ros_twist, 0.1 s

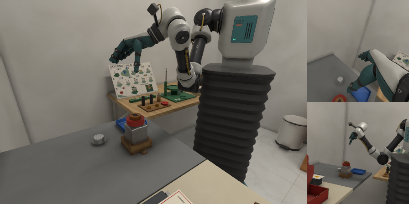R 454 -381 320, 39 -27 -88, -10 -96 25, 96, tips 15 -12 123, 21 106 124, 4 106 125, -13 107 122, -28 104 102. Camera 916 -34 387, -84 -41 -35, -44 90 1

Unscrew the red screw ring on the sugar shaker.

twist: {linear: {x: 0.048, y: 0.060, z: -0.150}, angular: {x: 0.15, y: 0.56, z: 0.69}}
gripper: {position: 0.096}
thumb: {thumb_x: 0.000, thumb_y: 0.000, thumb_z: 0.000}
index: {index_x: 0.000, index_y: 0.000, index_z: 0.000}
middle: {middle_x: 0.000, middle_y: 0.000, middle_z: 0.000}
ring: {ring_x: 0.000, ring_y: 0.000, ring_z: 0.000}
little: {little_x: 0.000, little_y: 0.000, little_z: 0.000}
